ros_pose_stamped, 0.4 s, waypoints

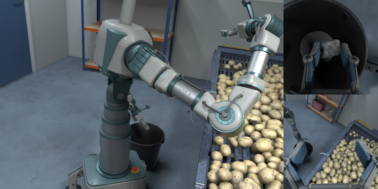R 414 -209 1194, 15 97 -21, 92 -6 39, 96. L 331 433 337, 55 -18 -82, -4 -98 19, 41. Base. Camera -243 -1059 1363, 30 85 -43, 95 -30 7
right_pose: {position: {x: 0.4141, y: -0.2090, z: 1.1939}, orientation: {x: -0.475, y: -0.615, z: -0.552, w: 0.302}}
right_gripper: {position: 0.0960}
left_pose: {position: {x: 0.3312, y: 0.4330, z: 0.3367}, orientation: {x: 0.954, y: 0.010, z: 0.285, w: 0.098}}
left_gripper: {position: 0.0412}
base: {forward: 0.0000, left: 0.0000, turn_left: 0.000}

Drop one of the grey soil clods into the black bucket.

right_pose: {position: {x: 0.4082, y: -0.2281, z: 1.1639}, orientation: {x: -0.536, y: -0.592, z: -0.535, w: 0.277}}
left_pose: {position: {x: 0.3306, y: 0.4331, z: 0.3368}, orientation: {x: 0.954, y: 0.008, z: 0.285, w: 0.096}}
left_gripper: {position: 0.0797}
